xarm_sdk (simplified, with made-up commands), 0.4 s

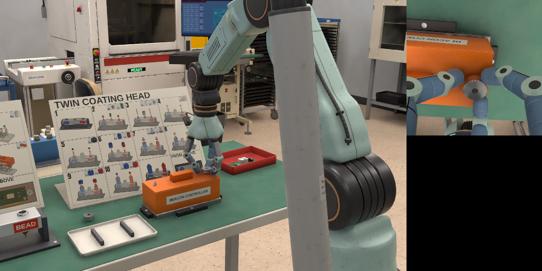R 435 -140 949, -1 0 -100, -65 -76 0, 27, tips 0 -22 146, 18 7 145, -16 18 145. Base. Camera -362 715 1394, 66 -70 -29, -73 -69 0
arm.set_servo_cartesian([434.5, -139.6, 949.4, 179.9, 0.5, -40.4])
arm.set_gripper_position(162)
arm.move_thumb(0.0, -21.5, 145.8)
arm.move_index(18.0, 6.9, 145.0)
arm.move_middle(-15.7, 18.0, 145.3)
base.move(0.0, 0.0, 0.0)

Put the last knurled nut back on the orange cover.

arm.set_servo_cartesian([434.2, -139.2, 952.6, 179.9, 0.5, -40.4])
arm.set_gripper_position(242)
arm.move_thumb(0.0, -27.6, 146.3)
arm.move_index(24.5, 13.8, 145.5)
arm.move_middle(-25.0, 15.5, 146.3)
base.move(-0.1, 0.2, 0.0)
